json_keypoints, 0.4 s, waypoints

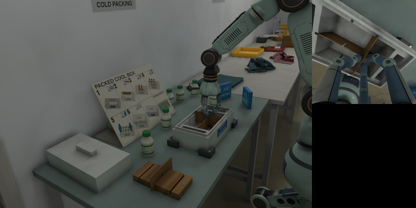R 366 62 98, 1 4 -100, -1 -100 -4, 16, tips 0 -16 147, 14 8 147, -14 8 147. Base. Camera -36 1012 566, 55 -75 -38, -82 -57 -6
{"arm": {"points": [365.0, 57.3, 218.0, 365.9, 80.0, 98.8, 365.6, 44.3, 97.4], "thumb": [0.0, -15.9, 146.6], "index": [13.8, 8.3, 147.0], "middle": [-13.7, 7.7, 146.7]}, "base": [0.0, 0.0, 0.000]}

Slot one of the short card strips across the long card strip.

{"arm": {"points": [366.7, 64.6, 236.7, 367.1, 85.2, 117.2, 366.8, 49.6, 116.3], "thumb": [0.0, -16.2, 147.0], "index": [14.1, 7.6, 146.2], "middle": [-13.8, 7.7, 145.9]}}
